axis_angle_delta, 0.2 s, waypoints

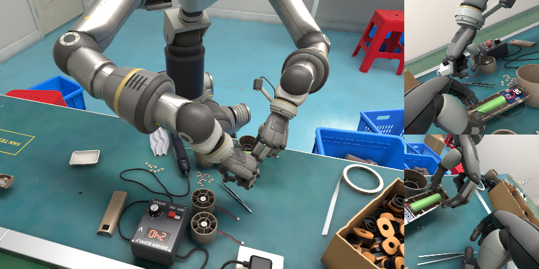R 708 -214 800, 1 -1 -100, 52 85 0, 4, tips 15 27 90, 15 51 92, 5 36 62, -8 34 55, -18 33 50. L 650 -128 801, -20 -29 -94, -75 66 -4, 27, tips 13 -18 104, 20 -58 105, 5 -57 106, -8 -34 48, -18 -34 43. Camera 1040 -505 1316, -65 38 -65, 50 87 2

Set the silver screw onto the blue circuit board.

right position: -0.7 0.3 0.3; rotation: 0.00 0.02 1.00 12.7; gripper: 0.4; thumb: 0.0 0.1 0.0; index: 0.0 -0.1 0.0; middle: 0.0 0.0 0.0; ring: 0.0 0.0 0.0; little: 0.1 0.0 0.0
left position: -0.2 -0.2 0.9; rotation: 0.68 -0.73 -0.01 3.4; gripper: 1.2; thumb: 0.1 -2.1 -0.6; index: -0.2 1.0 -0.3; middle: -0.1 1.3 -0.5; ring: 0.0 0.0 0.0; little: 0.0 0.0 0.0
